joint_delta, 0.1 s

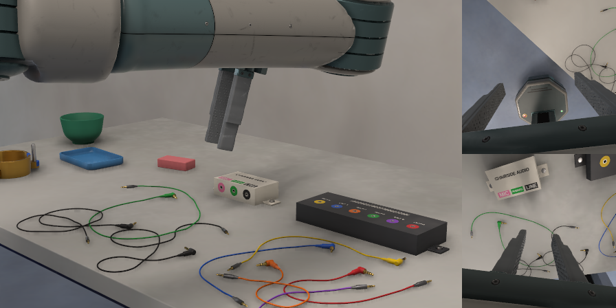R joints 78 66 -69 84 99 -99 92, 584 -490 123, -8 25 -97, -96 -29 1, 47. L joints 114 6 -91 78 -67 96 -107, 594 -57 320, 0 0 -100, 0 -100 0, 128. Torso joints 641. Camera -625 -416 393, 97 -7 -24, -8 -100 -1

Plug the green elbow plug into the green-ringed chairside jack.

R494429478466479537528489 L500500500500501500500500
